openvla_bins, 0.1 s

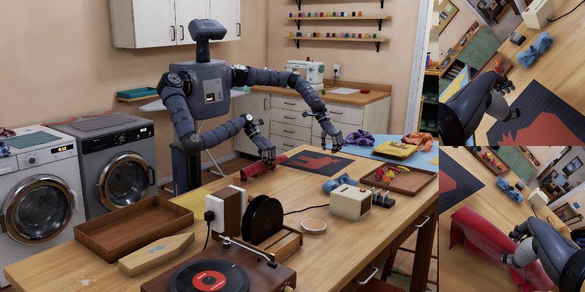R 225 78 1928, 6 96 27, 78 13 -62, 31, tips 17 13 125, 21 60 127, 3 58 126, -13 54 122, -28 51 110. L 531 15 2004, 2 95 30, -54 -24 81, 44, tips 15 -18 124, 21 -76 125, 4 -76 126, -12 -77 122, -28 -79 109. Base. Camera 734, -2 -95 -30

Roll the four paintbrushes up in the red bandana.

131 126 124 122 130 121 44 128 128 128 128 128 128 128 128 128 128 128 128 128 128 128 128 128 128 128 128 128 116 128 128 128 128 128 128 128 128 128 128 128 128 128 128 128 128 128 128
